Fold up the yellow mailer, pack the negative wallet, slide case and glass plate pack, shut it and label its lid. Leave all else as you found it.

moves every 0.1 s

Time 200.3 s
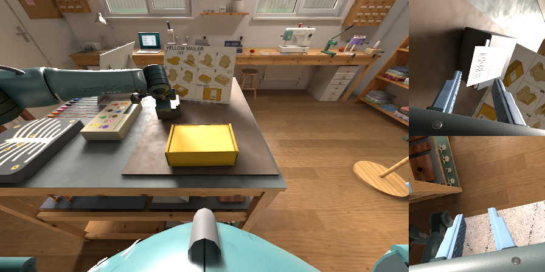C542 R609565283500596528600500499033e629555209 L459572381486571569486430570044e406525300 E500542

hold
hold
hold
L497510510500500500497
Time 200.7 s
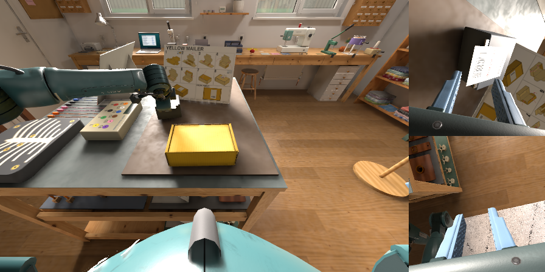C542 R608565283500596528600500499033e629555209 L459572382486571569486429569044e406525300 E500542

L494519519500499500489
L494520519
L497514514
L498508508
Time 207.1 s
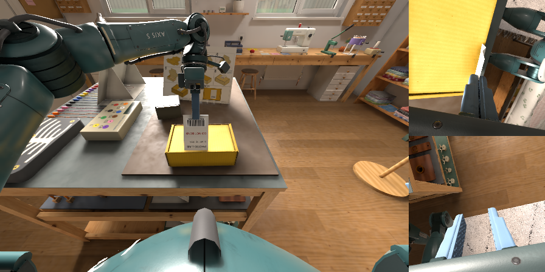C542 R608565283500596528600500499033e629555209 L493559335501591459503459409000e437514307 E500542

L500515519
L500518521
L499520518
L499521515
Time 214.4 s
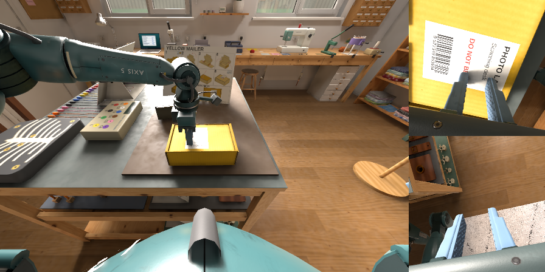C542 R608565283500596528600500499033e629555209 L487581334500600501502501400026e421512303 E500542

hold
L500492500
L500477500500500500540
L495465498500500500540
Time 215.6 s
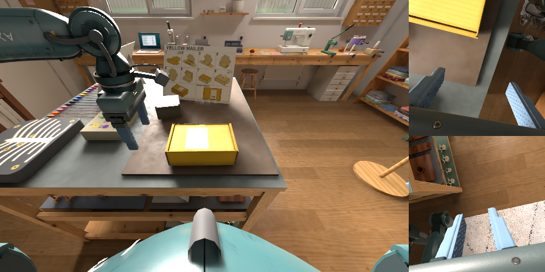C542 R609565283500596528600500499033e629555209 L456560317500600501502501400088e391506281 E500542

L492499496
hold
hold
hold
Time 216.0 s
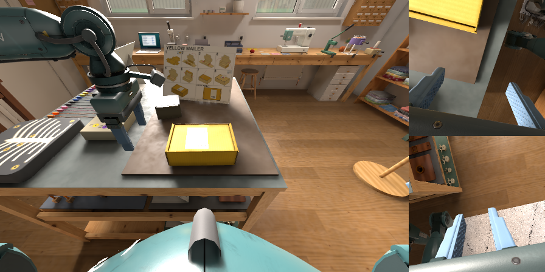C542 R608565283500596528600500499033e629555209 L455560317500600501502501400088e390507280 E500542

hold
hold
hold
hold
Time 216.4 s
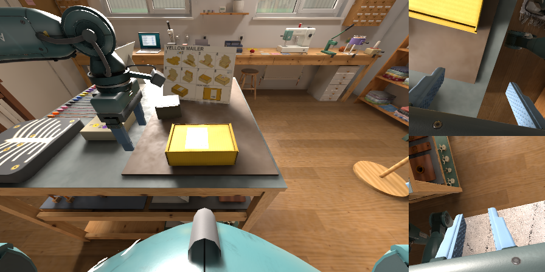C542 R608565283500596528600500499033e629555209 L455560317500600500502501400088e390507280 E500542

hold
hold
hold
hold
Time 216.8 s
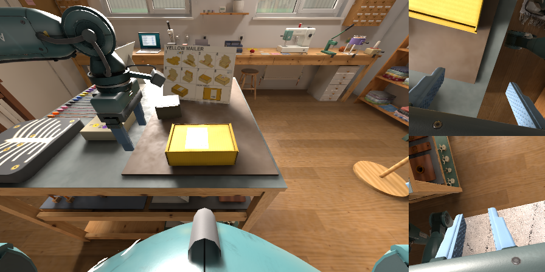C542 R608565283500596528600500499033e629555209 L455560317500600500502501400088e390507280 E500542

done
